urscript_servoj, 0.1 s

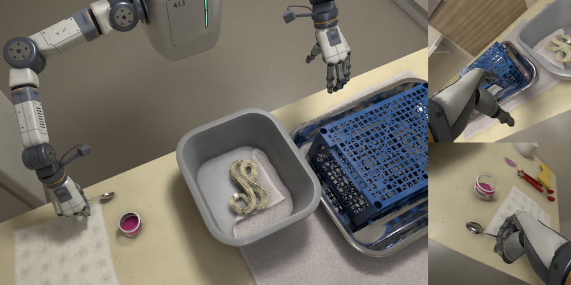R joints 20 87 -44 79 102 -41 -13, 385 -483 28, -18 8 -98, 98 -2 -18, 0, tips 17 37 106, 20 51 107, 7 44 67, -10 41 60, -22 40 54. L joints 54 78 -33 129 72 -86 45, 401 262 241, 0 0 -100, -100 0 0, 96, tips 15 12 123, 21 -106 124, 4 -106 125, -13 -107 122, -28 -104 102. Torso joints 522. Camera 859 -278 997, -45 20 -87, 43 90 -1
servoj([0.3553, 1.5118, -0.7615, 1.3849, 1.7774, -0.7148, -0.2247]) # right
rq_move(255) # right
set_thumb([0.017, 0.037, 0.106]) # right
set_index([0.020, 0.051, 0.107]) # right
set_middle([0.007, 0.044, 0.067]) # right
set_ring([-0.010, 0.041, 0.060]) # right
set_little([-0.022, 0.040, 0.054]) # right
servoj([0.9489, 1.3565, -0.5684, 2.2531, 1.2494, -1.5043, 0.7845]) # left
rq_move(0) # left
set_thumb([0.015, 0.012, 0.123]) # left
set_index([0.021, -0.106, 0.124]) # left
set_middle([0.004, -0.106, 0.125]) # left
set_ring([-0.013, -0.107, 0.122]) # left
set_little([-0.028, -0.104, 0.102]) # left
set_torso([0.522])

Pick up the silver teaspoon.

servoj([0.3604, 1.5255, -0.7550, 1.3949, 1.7831, -0.7290, -0.2202]) # right
set_thumb([0.018, 0.044, 0.103]) # right
set_index([0.021, 0.047, 0.105]) # right
set_middle([0.007, 0.044, 0.065]) # right
set_ring([-0.010, 0.042, 0.058]) # right
set_little([-0.022, 0.041, 0.052]) # right
